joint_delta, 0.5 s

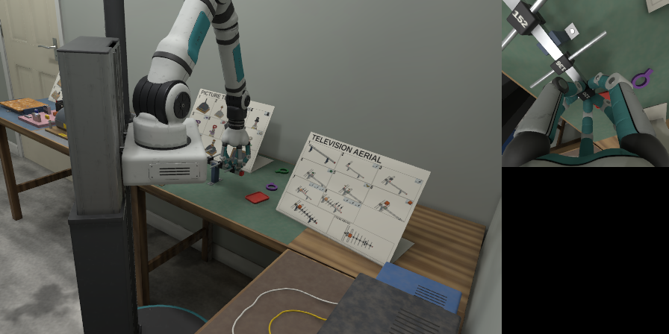R joints -51 31 125 0 24 97, 320 324 100, 0 0 -100, 70 -72 0, 20, tips 0 -14 146, 20 -7 146, 7 19 145, -7 19 145, -19 -7 146. Torso joints 697. Base. Camera 52 -974 676, 23 89 -40, 97 -22 7

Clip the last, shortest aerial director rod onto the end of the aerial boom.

R500500501499498502513t500489500i505498500m507501501r493502501l495499501 B500500500
